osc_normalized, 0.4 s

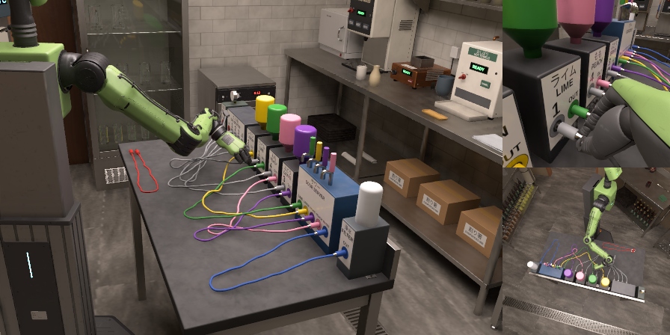R 340 -643 74, 18 -49 -85, -85 -51 12, 0, tips 15 39 125, 16 57 126, 6 43 70, -10 40 61. Base. Camera -1359 -571 845, 90 -5 -42, -3 -100 4

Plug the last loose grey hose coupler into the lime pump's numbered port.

[0.013, -0.013, 0.025, 0.002, -0.005, -0.003, 0.99, 0.008, 0.063, -0.038, 0.015, -0.060, -0.044, 0.000, 0.001, -0.017, 0.000, 0.006, -0.021, 0.000, 0.000, 0.000]
